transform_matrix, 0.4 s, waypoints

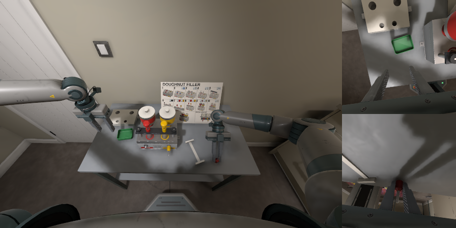R 374 -269 20, -70 1 -71, -2 -100 0, 21. L 474 348 191, 0 -1 -100, -1 -100 1, 61. Base. Head 0 49. Camera 133 1 703, 66 0 -75, 0 -100 0
right matrix: 0.711 -0.018 -0.703 0.374 -0.012 -1.000 0.014 -0.269 -0.703 -0.001 -0.711 0.020; gripper: 0.021
left matrix: 1.000 -0.014 -0.004 0.474 -0.014 -1.000 -0.008 0.348 -0.004 0.008 -1.000 0.191; gripper: 0.061
base: 0.000 0.000 0.000
head: -0.001 0.850

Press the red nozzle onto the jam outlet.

right matrix: 0.711 -0.018 -0.703 0.374 -0.011 -1.000 0.014 -0.270 -0.703 -0.002 -0.711 0.020; gripper: 0.000
left matrix: 1.000 -0.015 0.000 0.486 -0.015 -1.000 0.000 0.367 0.000 0.000 -1.000 0.193
head: -0.003 0.849
